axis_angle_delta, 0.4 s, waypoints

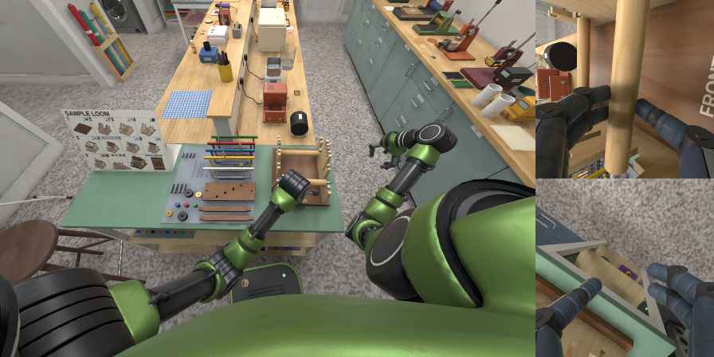R 477 -555 175, 14 -11 -98, -86 -50 -6, 46, tips 0 -32 146, 12 31 147, -12 31 147. L 463 -203 109, 70 -33 -63, -63 14 -77, 21, tips 0 17 144, 12 -21 146, -12 -21 146. Base. Camera 101 -15 779, 51 -9 -85, -17 -99 0

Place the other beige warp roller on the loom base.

right position: 0.0 0.0 0.0; gripper: 4.7; thumb: 0.0 0.0 0.0; index: 0.0 0.0 0.0; middle: 0.0 0.0 0.0
left position: 0.1 0.4 -1.5; rotation: -0.87 0.18 -0.46 2.2; gripper: 0.6; thumb: 0.0 -2.7 -1.3; index: 0.0 2.7 -1.1; middle: 0.0 2.6 -1.1
base: 0.0 0.0 0.0
